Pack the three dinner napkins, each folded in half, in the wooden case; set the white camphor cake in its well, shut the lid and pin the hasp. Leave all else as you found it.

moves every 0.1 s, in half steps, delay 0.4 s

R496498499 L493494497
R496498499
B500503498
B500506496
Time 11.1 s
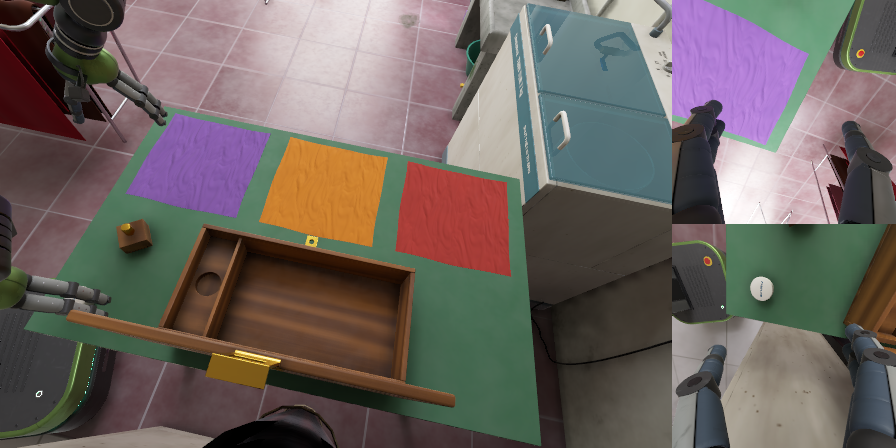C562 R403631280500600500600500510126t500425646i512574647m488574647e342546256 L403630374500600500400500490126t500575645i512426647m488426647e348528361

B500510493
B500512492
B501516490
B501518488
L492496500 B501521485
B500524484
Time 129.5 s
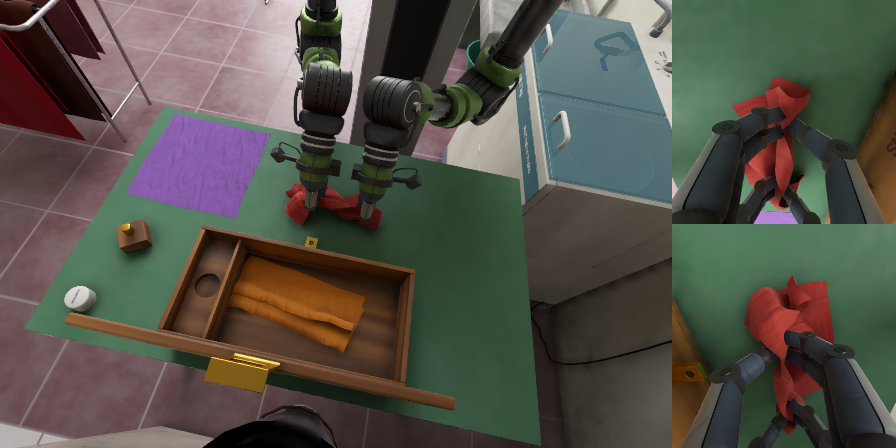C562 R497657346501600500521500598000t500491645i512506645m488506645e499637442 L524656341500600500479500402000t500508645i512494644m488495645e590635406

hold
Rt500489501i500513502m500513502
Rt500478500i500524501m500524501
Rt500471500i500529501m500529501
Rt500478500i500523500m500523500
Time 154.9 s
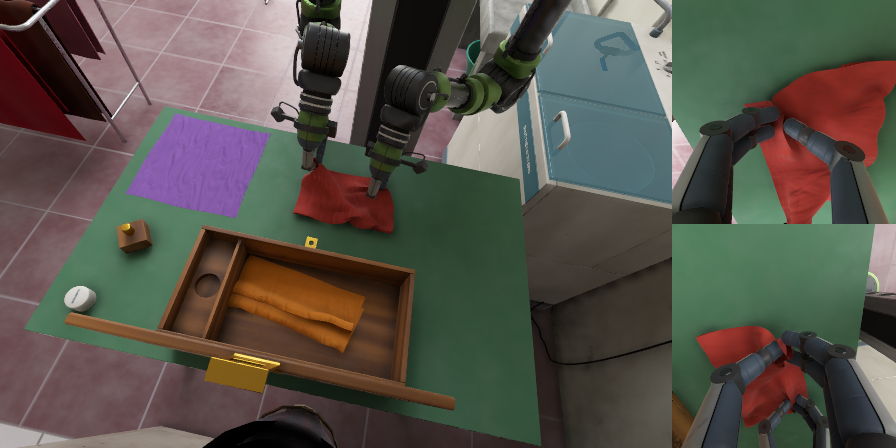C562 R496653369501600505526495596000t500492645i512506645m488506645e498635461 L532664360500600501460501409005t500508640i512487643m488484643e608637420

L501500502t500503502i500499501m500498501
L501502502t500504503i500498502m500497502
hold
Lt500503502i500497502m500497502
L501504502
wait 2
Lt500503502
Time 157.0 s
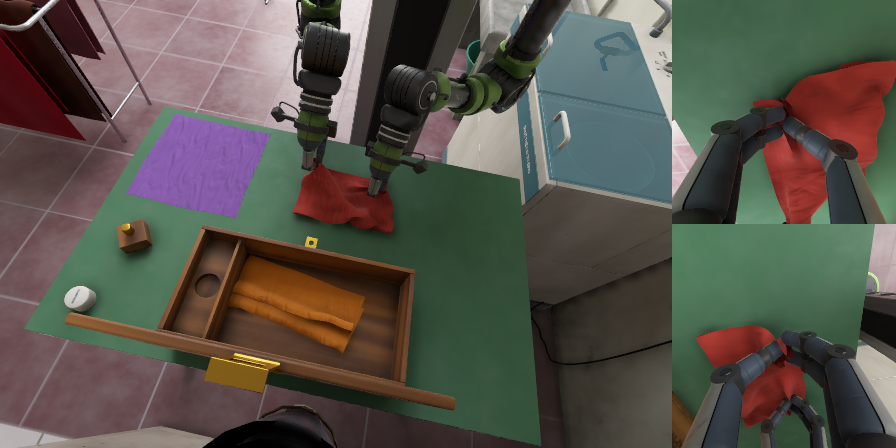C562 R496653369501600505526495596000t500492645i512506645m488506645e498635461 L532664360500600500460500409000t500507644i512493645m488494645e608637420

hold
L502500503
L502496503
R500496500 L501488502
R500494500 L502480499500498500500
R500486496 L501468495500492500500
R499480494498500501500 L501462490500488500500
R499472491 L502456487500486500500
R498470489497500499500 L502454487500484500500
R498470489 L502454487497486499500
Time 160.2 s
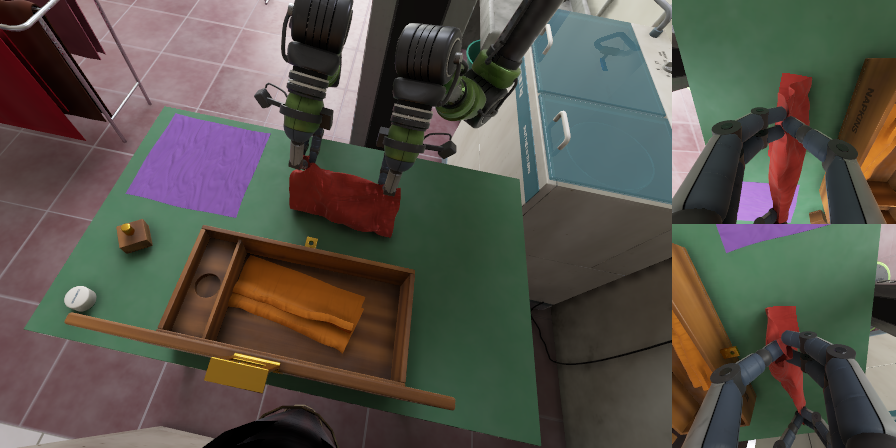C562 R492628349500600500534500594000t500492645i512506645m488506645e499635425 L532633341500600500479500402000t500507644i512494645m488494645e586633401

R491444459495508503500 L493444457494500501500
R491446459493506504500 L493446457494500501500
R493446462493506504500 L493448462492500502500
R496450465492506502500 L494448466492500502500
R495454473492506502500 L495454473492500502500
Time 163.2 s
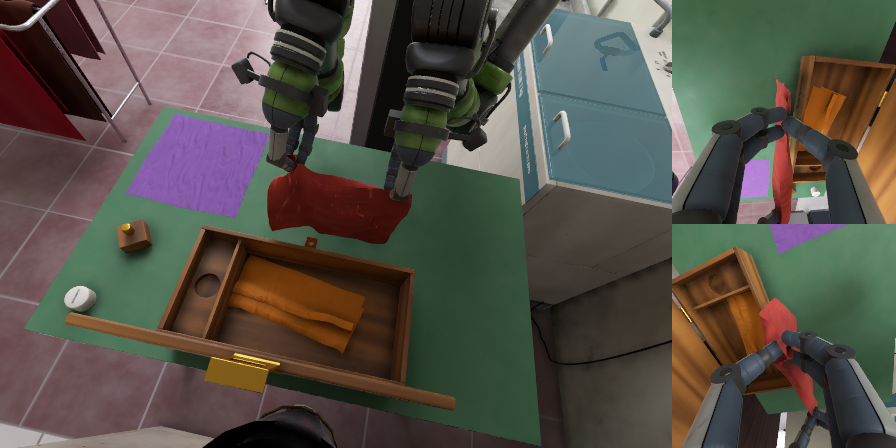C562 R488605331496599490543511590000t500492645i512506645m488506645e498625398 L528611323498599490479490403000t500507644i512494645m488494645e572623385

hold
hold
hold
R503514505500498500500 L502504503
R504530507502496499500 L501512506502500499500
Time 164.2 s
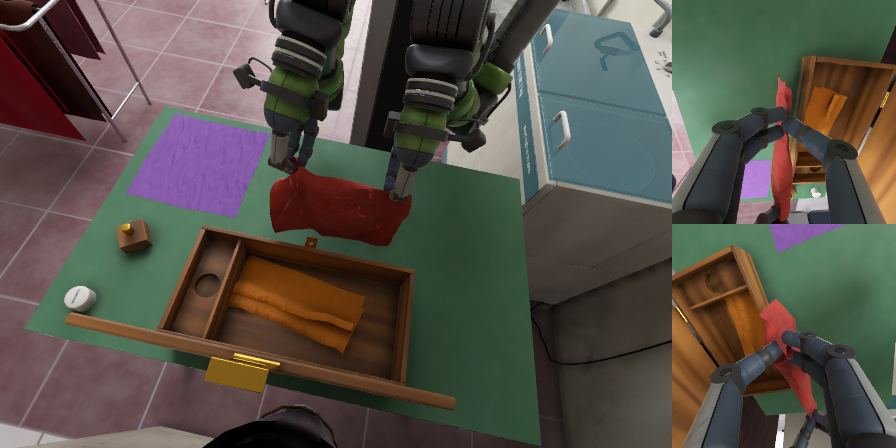C562 R488608332496599491542510590000t500492645i512506645m488506645e498626399 L528612324498600490479490403000t500507644i512494645m488494645e572624385

R511558549508492498500 L511552549509500499500
R512556556510494497500 L512554556511500498500
R512556558510494497500 L512556558511500498500
R515556563511494496500 L514556562512500497500
R514556566514494496500 L514556566514500496500
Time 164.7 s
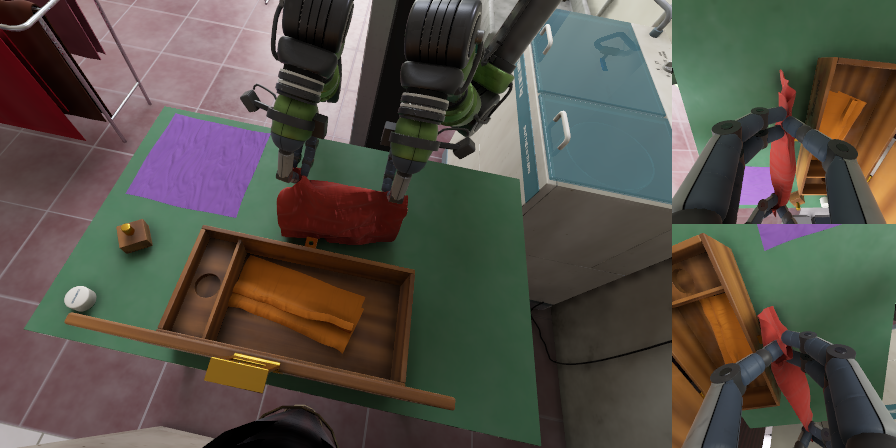C562 R489623339499600496536504593000t500492645i512506645m488506645e498632414 L530621330499600496479496402000t500507644i512494645m488494645e578628391

R515556568516494495500 L515556568514500496500
R514556571516494495500 L516554570517500497500
R514554571516494495500 L516554570517500497500
R514552571514494496500 L515552572517500497500
R515548572515496498500 L515548572514500496500
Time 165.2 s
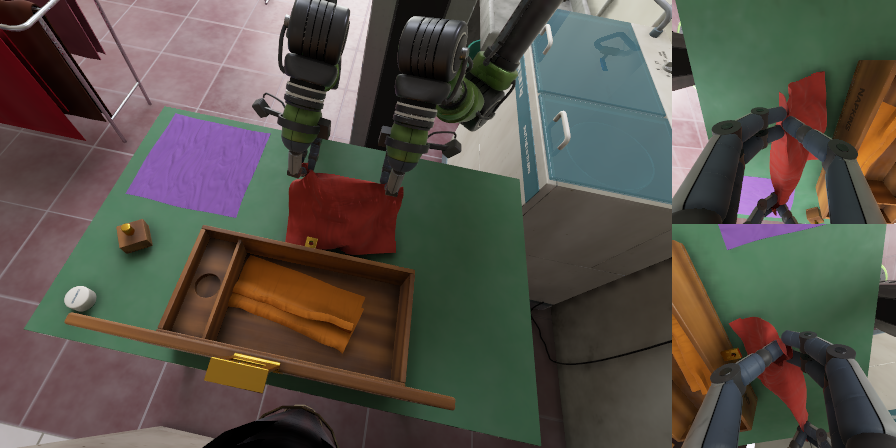C562 R492635352501600505532495595000t500492645i512506645m488506645e498636429 L532633343501600505479505402000t500507644i512494645m488494645e585633401

R517544574515496498500 L515544572514500496500
R517540574514496496500 L517540574515500498500
R515538572514496496500 L515538572515500498500
R515538568514496496500 L516538570515500498500
R514536562512498497500 L514538562512500497500
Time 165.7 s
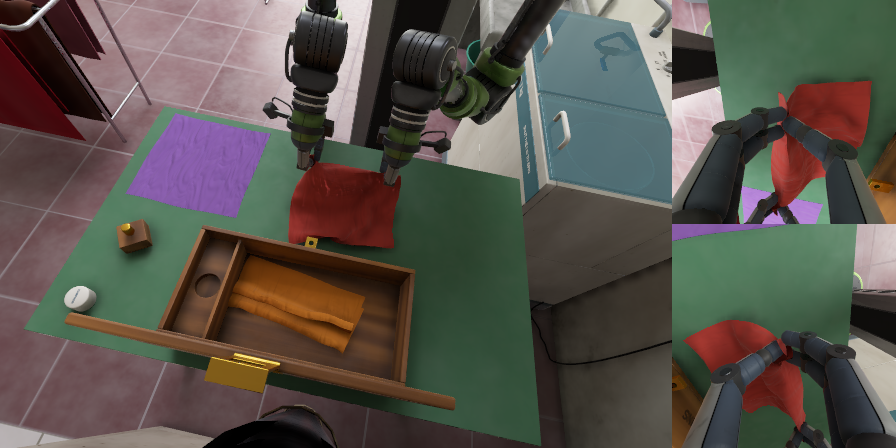C562 R495646367503599516528484595000t500492645i512506645m488506645e499637445 L536644358504599516480517403000t500507644i512494645m488494645e594635409

R510536543506498499500 L510538543506500499500
R506534525 L506538525500500500500
R502532508496498500500 L501538506496500500500
R501530497494500501500 L500536496494500501500
R499528491492500502500 L499532491492500502500
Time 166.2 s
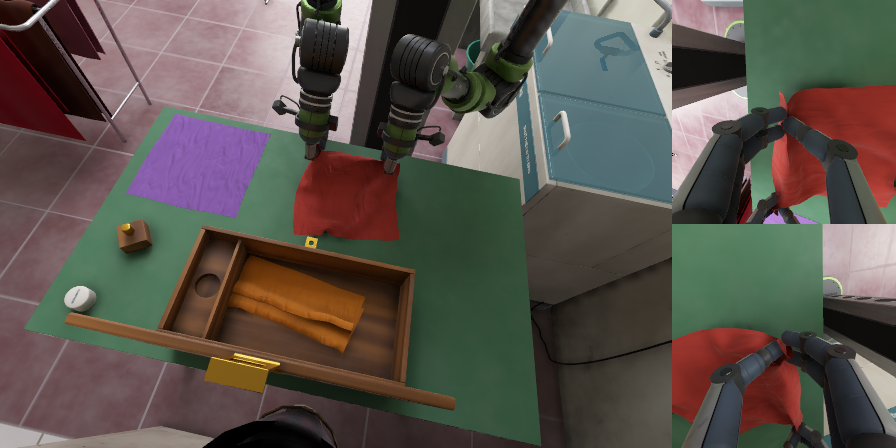C562 R498653379505597524526475593000t500492645i512506645m488506645e499636457 L538652371505597525480525405000t500507644i512494645m488494645e600637415

R499524491492500502500 L500528493
L500518496495500503500
hold
R500502500
hold
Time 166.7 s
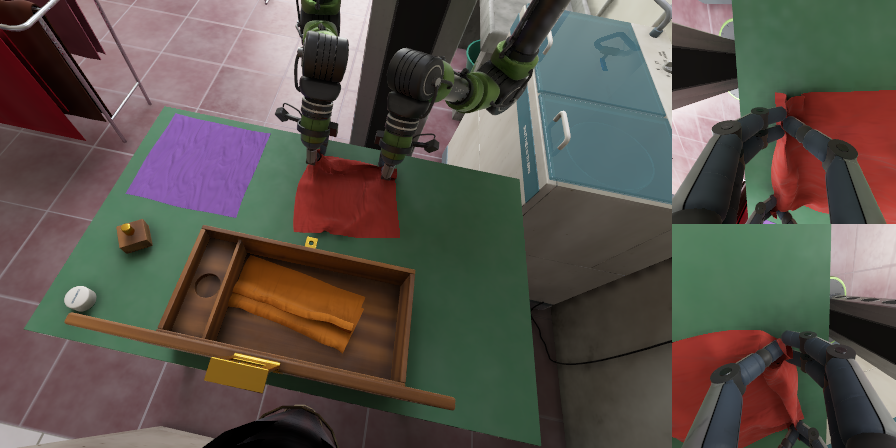C562 R498660380504597522525478594000t500492645i512506645m488506645e498634464 L538659372505597522480522405000t500507644i512494645m488494645e605637418

hold
R501498502
L501500502499500498500
R500498504496500500500 L501502502493500500500
R499498505491500501500 L502506503488500503500
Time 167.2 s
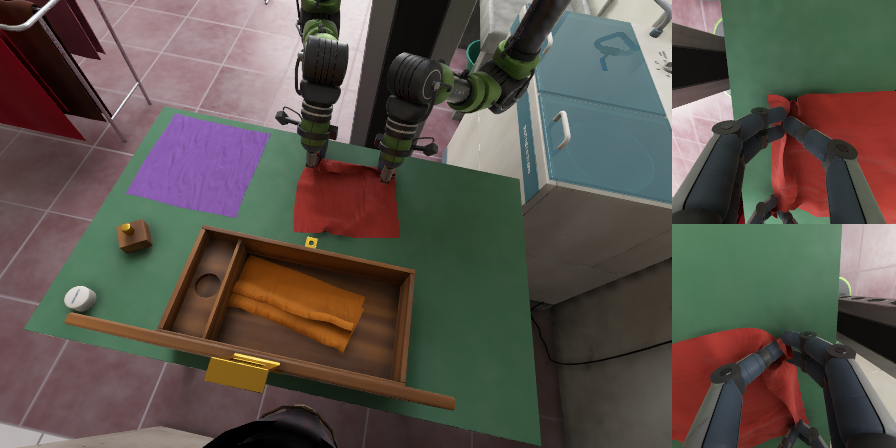C562 R498661380504598520525480595000t500492645i512506645m488506645e498634465 L538661371504598520480521404000t500507644i512494645m488494645e607637419

R496500509486500504500 L502508503481500504500
R496498509483500503500 L503510505477500504500
R497500511483500503500 L502510503477500504500
R496498509483500503500 L502510503477500504500
L501508502484500505500
hold
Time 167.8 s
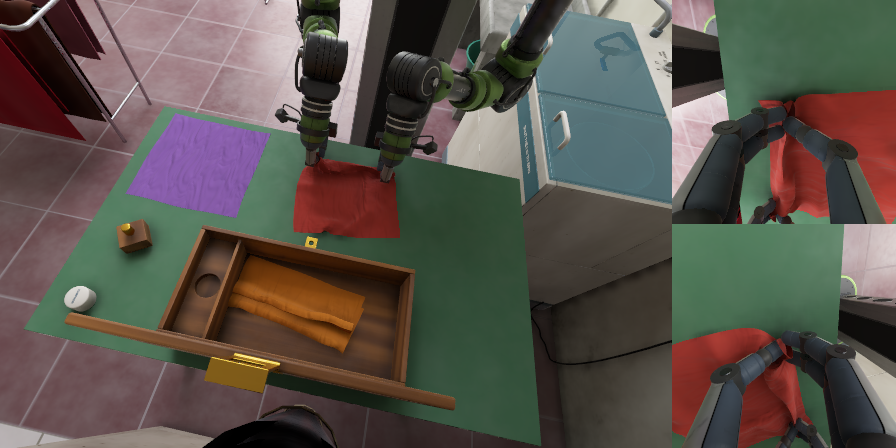C562 R497661380503599514526486596000t500492645i512506645m488506645e498633471 L538662371502599512480512403000t500507644i512494645m488494645e610637421

L501504502t500499500
hold
hold
hold
hold
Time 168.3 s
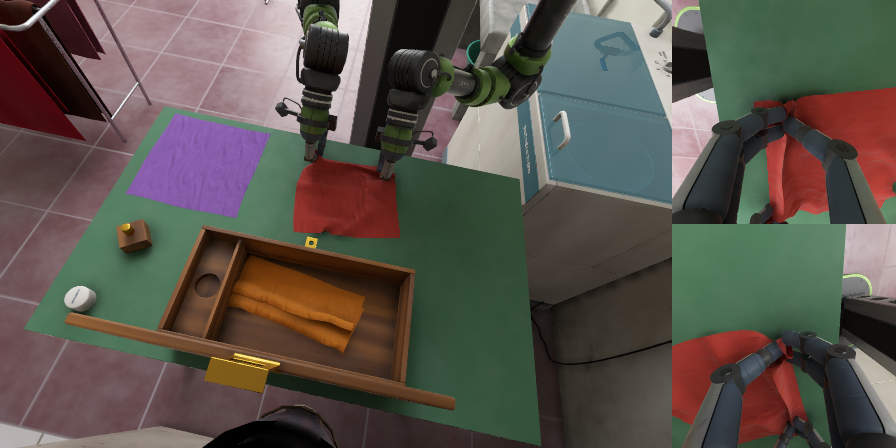C562 R497661381501600506526493596000t500492645i512506645m488506645e498631477 L538663371500600501479501402000t500507644i512494645m488494645e615636423

R500500500
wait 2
R500500500t500490501i500511502m500511502 Lt500512501i500489502m500488502
Rt500478501i500523502m500522502 Lt500523501i500477502m500477502
Rt500471500i500529501m500530501 Lt500535500i500469501m500469501
Rt500476500i500524500m500525500 Lt500538498i500464499m500463499
Rt500487500i500514500m500514500 L501504502t500531497i500468498m500468498
Lt500517499i500476498m500475498
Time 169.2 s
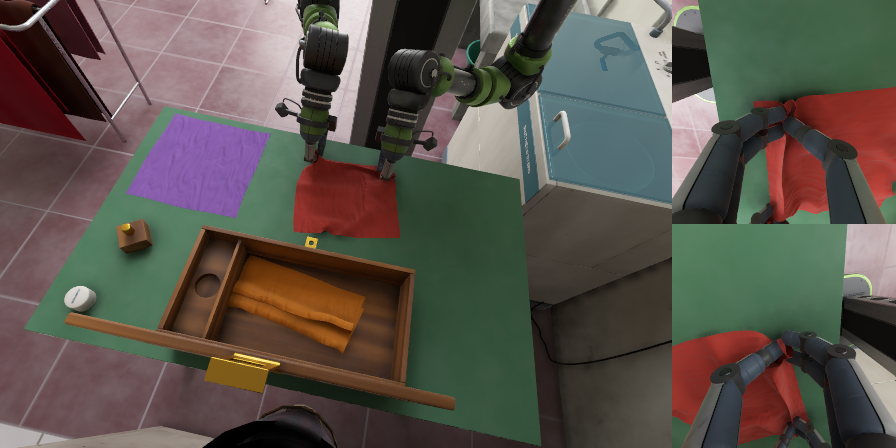C562 R497661381501600507526493596006t500488645i512511646m488511646e498631476 L538664371500600501479501402003t500511644i512490645m488491645e615636423

Rm500501500 Lt500502501i500487499m500486499
Lt500487502i500509501m500508501
Lt500479501i500520501m500520501
Lt500476500i500523501m500523501
Lt500482499m500516500
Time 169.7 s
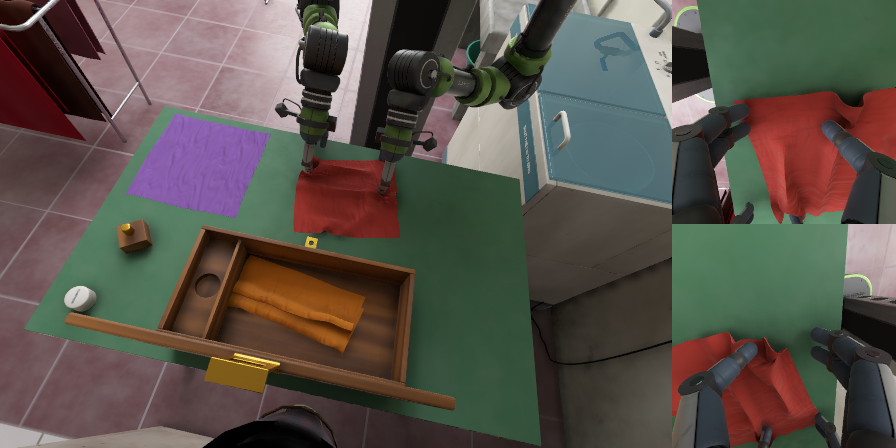C562 R496661381501600507526493596059t500461646i512537647m488538647e498631476 L538664371500600501479501402083t500553643i512452644m488452644e615636423

Lt500486498i500513499m500512499
L501502502t500493500i500510500m500508500
Lt500498500m500505500
Lt500501501
Lt500501501
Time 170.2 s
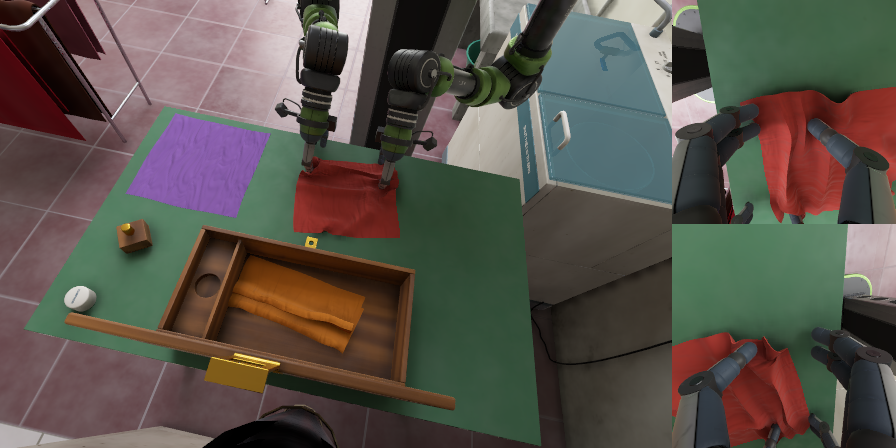C562 R496661381501600507526493596060t500461646i512538647m488538647e498631476 L538663371500600501479501402048t500533644i512466645m488468646e615636423

L501500497t500502501i500505500
Li500504501m500500501
Lt500502501
Li500503500
hold
hold
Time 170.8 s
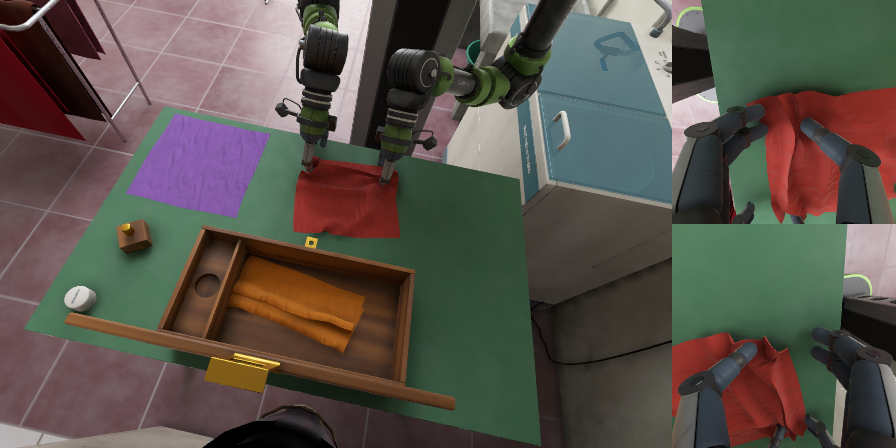C562 R496661381501600507526493596060t500461646i512538647m488538647e498631476 L538663372500600501479501402036t500527644i512472646m488475645e615636423

L500500500
hold
R500494500 L500496500
R499484498 L500484500
R498470497502500499500 L501470497502500499500
R498456492504500500500 L499452494
R495448484 L499444487503500498500t500505500i500493500m500492500
R492448472 L495440473t500511500i500487500m500487500
R491454461500502500500 L491442459
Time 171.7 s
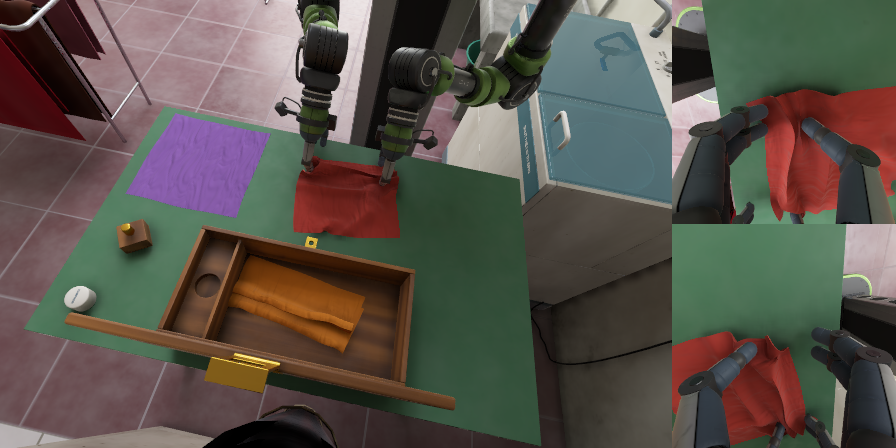C562 R496659381502600507526493596060t500461646i512538647m488538647e498631475 L538661371500600501479501402036t500529645i512475646m488475646e614637423

R489462455497502499500 L489448451t500506500
R492472460496502500500 L492460456
R496482474 L495476473
L500488488500500500500
hold
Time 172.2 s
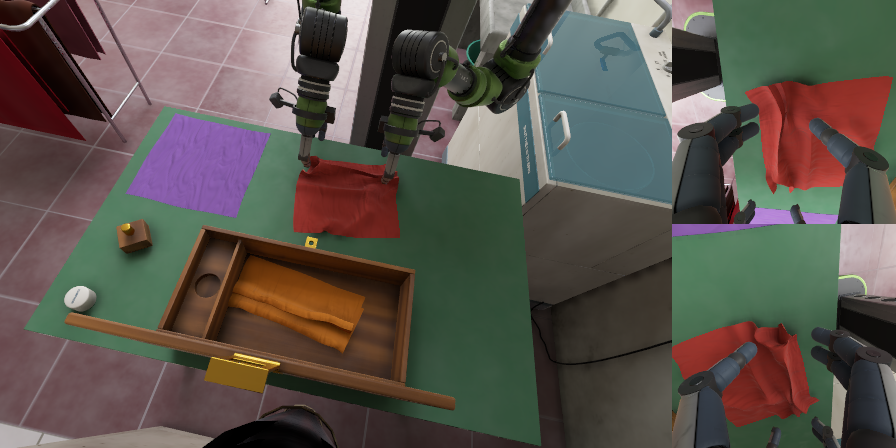C562 R495650376502600508526492596060t500461646i512538647m488538647e499634465 L537651366501600503479503402057t500538645i512464646m488464646e607637419

hold
hold
hold
hold
L499500503
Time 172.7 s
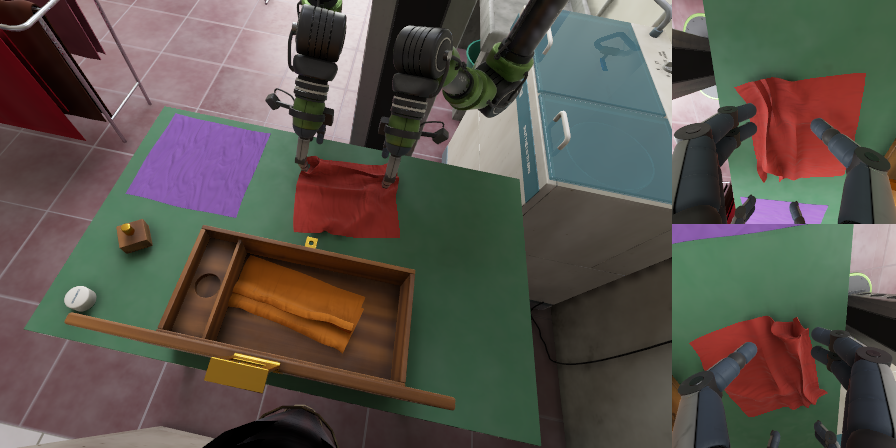C562 R494647371502600506527493596060t500461646i512538647m488538647e499636458 L536646362501600503479503402059t500539645i512462646m488462646e601637416

hold
L499500503
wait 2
R502506499498500501500t500507500i500493500m500493500 L500506504500498500500t500505500i500495500m500495500
R502512496t500512500i500488500m500488500 L501512509
R503518493496498500500t500512500i500488500m500488500 L499518514498496501500
R504520491496496500500t500502500i500498500m500498500 L499520517498494501500t500502500
R504522491494496501500t500507498i500494499m500494499 L499522517497494502500
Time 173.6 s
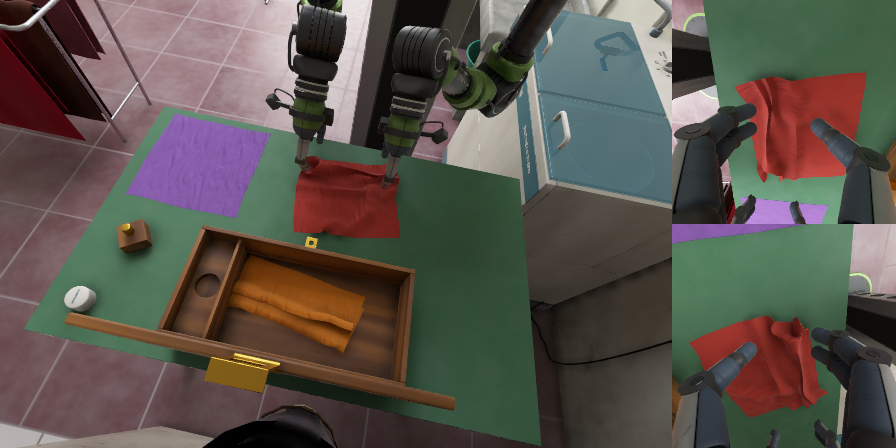C562 R494647371502600506527494596058t500462646i512537647m488537647e499636458 L536647362501600503480503402061t500540645i512461646m488462646e601637416

R504522491494496501500t500502500i500499500m500498500 L499524517498494501500
R504524491494496501500t500508499i500494499m500494499 L499524517497494499500
R504522491496496500500t500502501i500497500m500498500 L499522517
R502524492496496500500t500504499i500496499m500496499 L499524514498496501500
R501524495t500499500i500499500m500499500 L500526512498496501500
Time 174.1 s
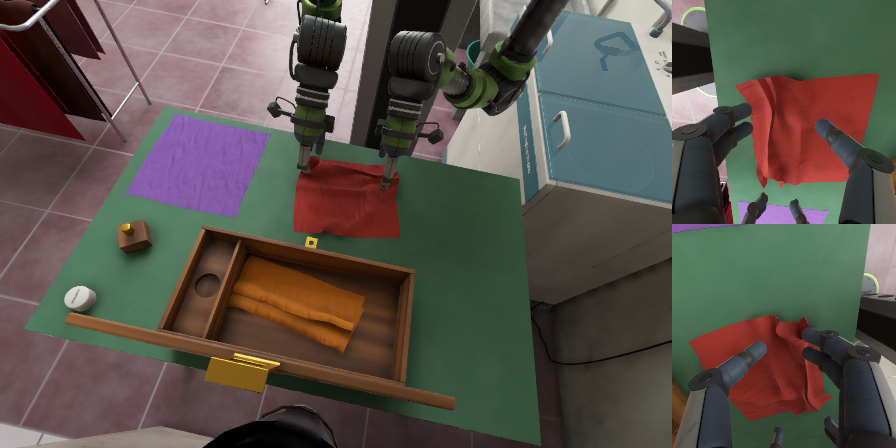C562 R494652369501600503525497597034t500474645i512526646m488525647e499635461 L536651365500600502483502401069t500544645i512457646m488458646e604637418

R501526497 L501528509
R502526499m500501501 L500528504
R503528501 L501528502
R501526502 L501528502
R501526502 L501526502
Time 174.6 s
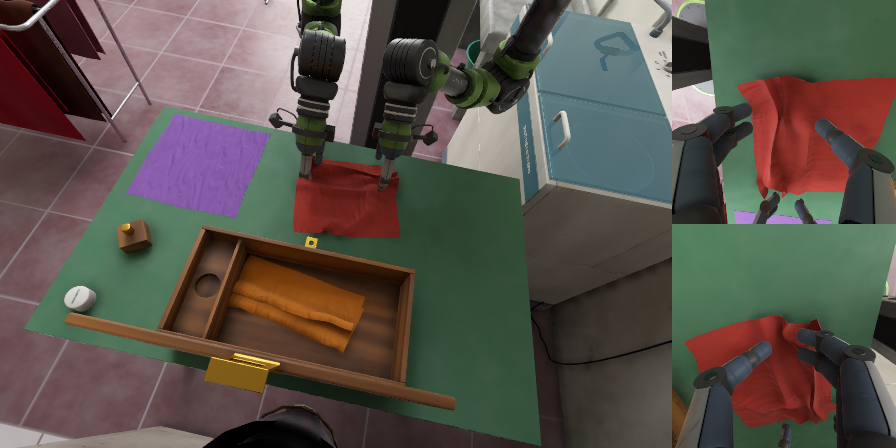C562 R495657367501600501523499597028t500477645i512523646m488522646e499635463 L535657367500600501486501401069t500544645i512457646m488458646e607637420

R501522502 L501524502
R501514502 L501516502
hold
hold
hold
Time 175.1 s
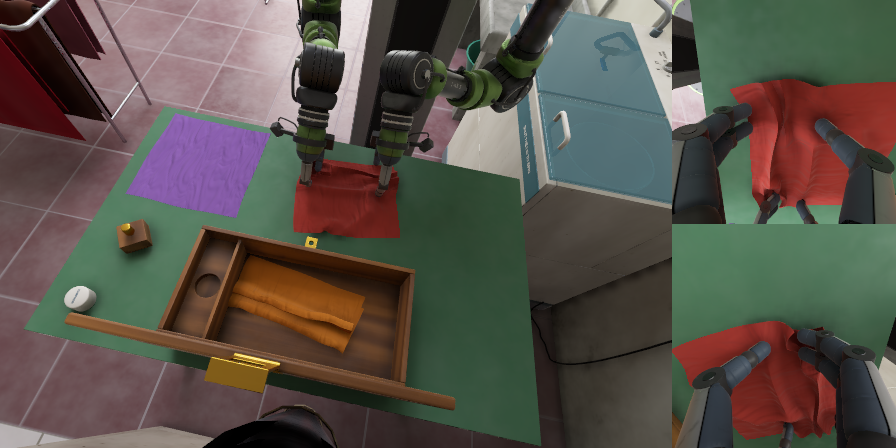C562 R495663367501600501523499597030t500476645i512523646m488523647e499634466 L535663367500600501487501401069t500544645i512457646m488458646e610637421

Rt500496501i500504501m500504500 L501504502t500503500i500497500m500496500
Rt500485500i500513500m500514499 L503504501t500513500i500487500m500486500
R500504504t500474500i500522500m500526499 L504504502t500521500i500479500m500478500
R500504507t500463498i500533499m500536497 L503504505t500523499i500477500m500485500
R501502509t500457495i500541497m500532499 L505504509t500513499i500477499m500495500
R501502509t500466494i500538495m500520499 L504506511t500500499i500479497
R501502513t500491500i500533494m500505501 L505506513t500497501i500492498
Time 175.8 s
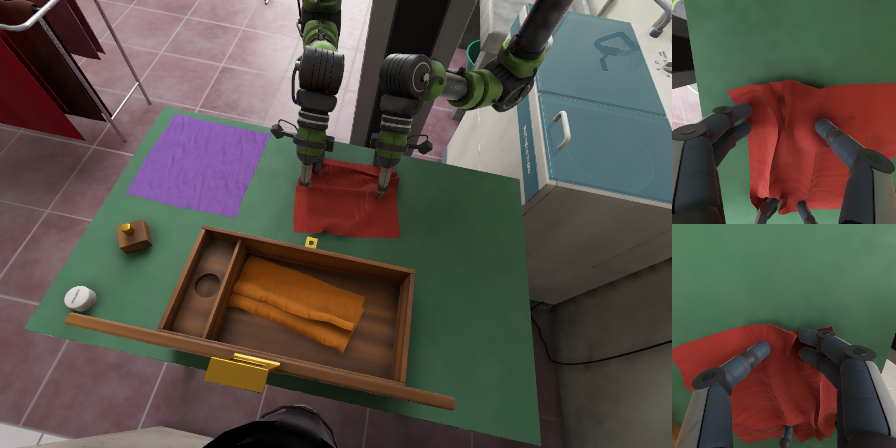C562 R495663367501600500523499597042t500470645i512528646m488530646e499634466 L535663367500600500487500401080t500549646i512455646m488450647e610637421

R500500512498500501500t500508503i500508498m500498501 L504502511t500490502i500510500m500506501
R500498512t500515505i500489504m500494502 L504502511t500484503i500520502m500510501
R500500512t500517504i500479506m500491502 L506502510t500481502i500520501m500511501
R500500512t500519503i500478505m500487502 L506504510t500485501
R500502512t500516501i500483502m500487501 L504506511t500491500m500506500
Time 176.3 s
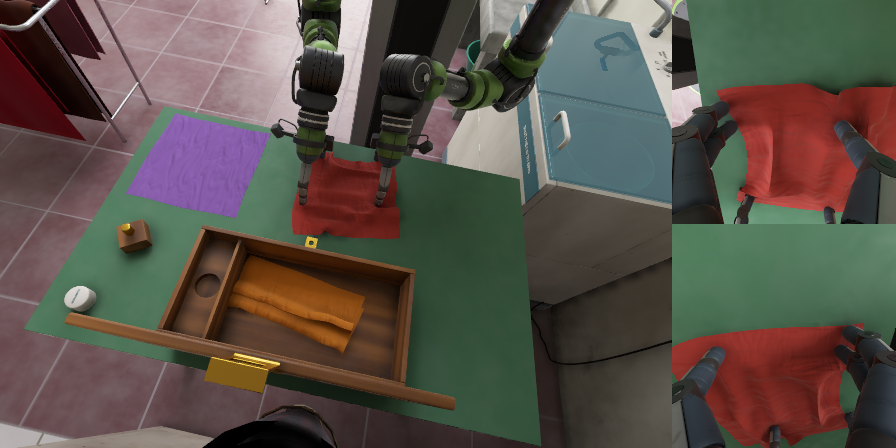C562 R495664369501600501523499597125t500427642i512576642m488563646e499633468 L536664368500600501486501401109t500565645i512434646m488442647e611637421

R499502510t500510500i500491500m500491500 L504506511i500505500
R501504509t500504500 Li500504500m500503500
R501504509t500502499i500496499m500495499 L504506507t500497500m500502500
R499504510t500501499
R499504510t500501499m500498500 Lt500498500i500501500
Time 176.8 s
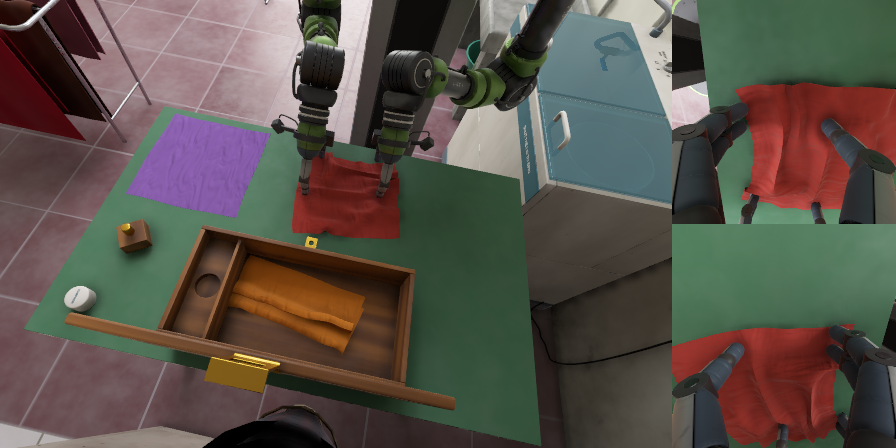C562 R495663371500600500523500597087t500449647i512554648m488553648e499633470 L536663370500600500487500401080t500551646i512455647m488452647e612637422

R499502510t500502500i500498500m500497500
R499502510t500502500i500498500 Lt500498500m500499500
R497502511 Li500499500
R497502511m500499500 Lt500499500
R499502510t500502500
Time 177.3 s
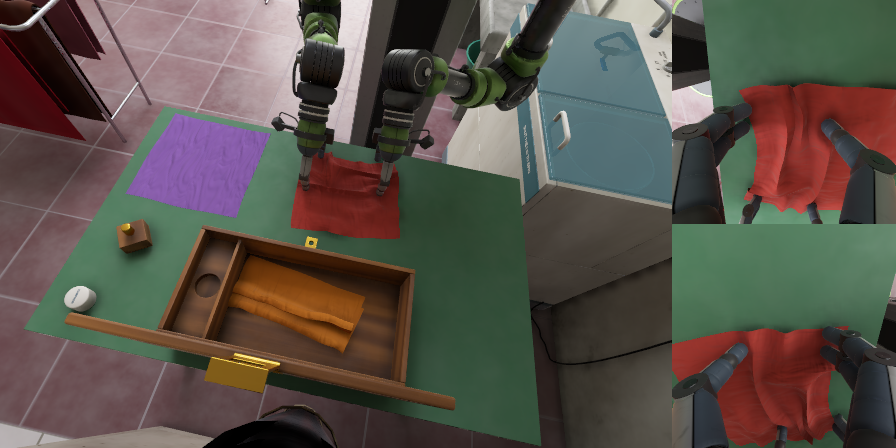C562 R495663372500600500523500597081t500450646i512549646m488547647e499632472 L537663371500600500487500401078t500551646i512457647m488454647e613637422

R500502512
R500502512i500499500
R500502512t500502500
R500502512
R499502510m500501500
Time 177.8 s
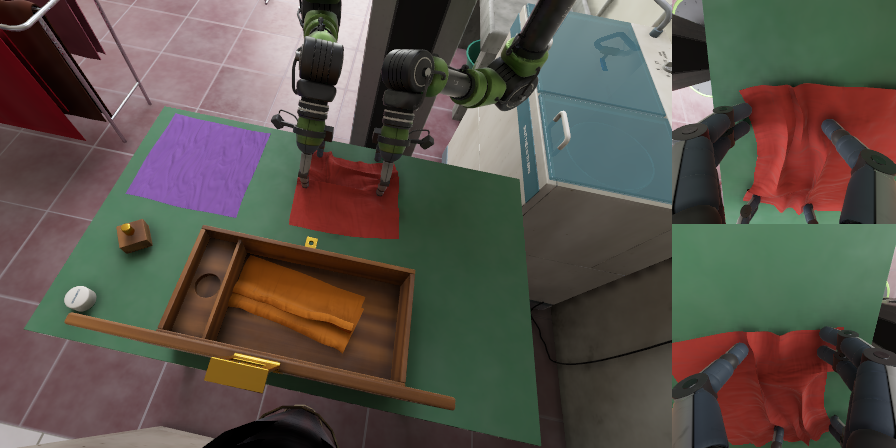C562 R495663374500600500523500597077t500451646i512546646m488544646e499632474 L537663371500600500487500401079t500552646i512457646m488454647e613637422

R499502510t500502500m500500501
R499502510
Ri500500501 L504504502
R499496505t500502500i500499500m500501500 L503498501
R498488501 L503488498
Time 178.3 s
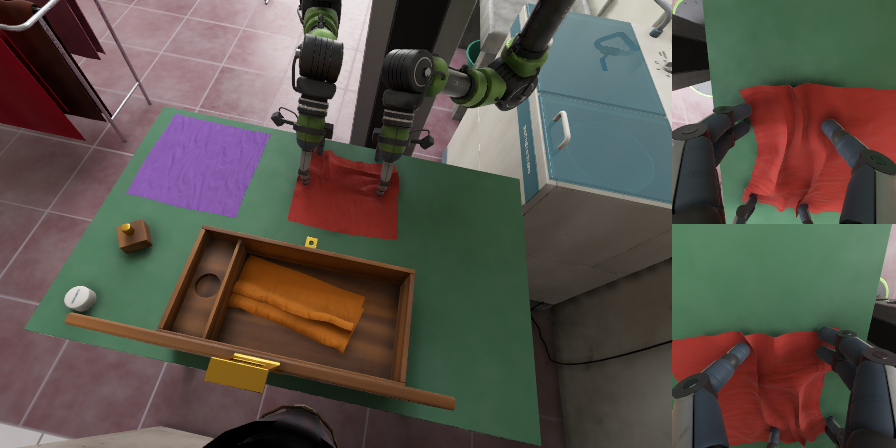C562 R494663376500600500523500597074t500452646i512544646m488543646e499631476 L537663371500600500487500401079t500552646i512457646m488454647e613637422

R498472497500502500500m500501500 L503468493
R497454488 L503450486
R497444472500504500500t500493500i500507500m500509500 L502440473500502500500t500506500i500488500m500491500
R497442455503506501500t500485500i500516500m500518500 L500442458502504499500t500509500i500484500m500488500
R495448445504506500500t500485500i500516500m500517500 L498446445502506499500i500487500
